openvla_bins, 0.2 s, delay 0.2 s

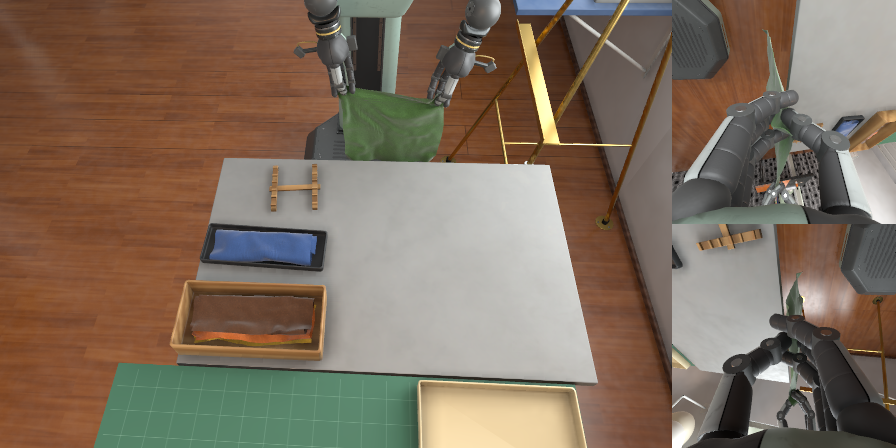R 18 -342 1261, 23 69 69, 7 -72 69, 0, tips 0 0 143, 23 -5 144, 0 12 151, -23 -2 145. L 264 -322 1275, -28 66 69, -6 71 -70, 0, tips 0 5 144, 23 5 144, 0 -8 150, -23 2 144. Base. Camera 1870, -4 -54 -84

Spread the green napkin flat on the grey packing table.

128 128 128 128 128 128 0 128 128 128 128 128 128 128 128 128 128 128 128 128 128 128 128 128 128 0 128 128 128 128 128 128 128 128 128 128 128 128 128 128 128
